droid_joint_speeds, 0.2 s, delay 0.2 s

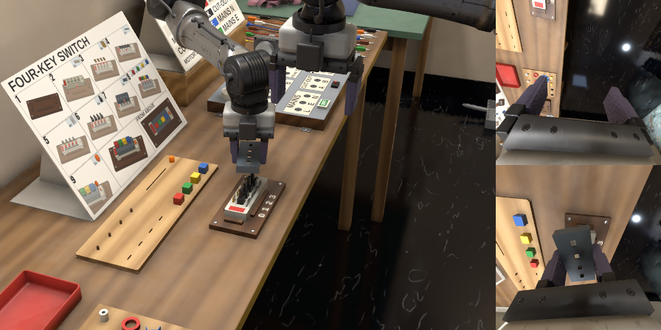R joints -2 40 -45 119 26 -87 36, 264 -212 892, 0 0 -100, -27 96 0, 44. L joints 70 11 -80 94 71 -97 80, 477 -39 1141, 0 0 -100, 0 100 0, 94. Torso joints 552. Base. Camera 1263 150 1528, -80 -29 -53, -35 94 0

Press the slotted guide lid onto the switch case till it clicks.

[0.08, -0.19, 0.11, -0.24, -0.01, -0.02, 0.21, 0.64, 0.00, 0.00, 0.00, 0.00, 0.00, 0.00, 0.00, 0.00, 0.000, 0.000, 0.000, 0.00]
